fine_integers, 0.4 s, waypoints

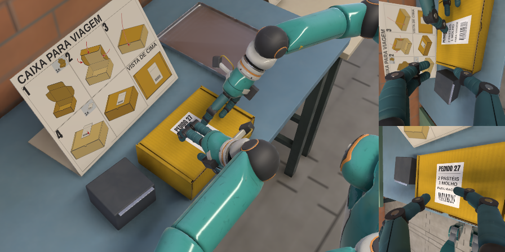R 515 -14 139, 30 48 -82, 11 -87 -47, 57, tips 0 -31 146, 12 30 147, -12 58 146. L 473 109 192, 72 -22 -66, -67 2 -74, 44, tips 0 31 146, 12 -30 147, -12 -30 147. Base. Camera 130 600 1013, 37 -50 -78, -80 -59 0
51496,-1438,13946,-25983,-365,-4414,5741,0,-3071,14577,1151,2959,14674,-1152,5801,14586,47283,10931,19162,-16732,18853,-9804,4445,0,3126,14557,1152,-3041,14700,-1152,-3016,14681,0,0,0

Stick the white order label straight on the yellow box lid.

49822,-7184,18970,-25976,-392,-4397,4550,0,-3191,14579,1152,2993,14663,-1152,3059,14675,47256,10945,19096,-16741,18857,-9797,4517,0,3213,14544,1152,-3090,14693,-1151,-3065,14673,0,5,1
